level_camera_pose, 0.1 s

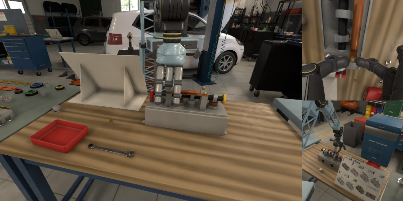R 71 233 529, 0 100 -1, -17 -1 -99, 13, tips 0 -19 157, 30 108 170, 0 17 160, -30 107 170. Base. Camera 394, 0 47 88, 100 0 0
R518558382500600499483499401013t500500500i500500500m500500500r500500500 B500500500

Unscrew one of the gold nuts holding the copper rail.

R518558382499600500445499417013t500499500i500514489m500499500r500515489
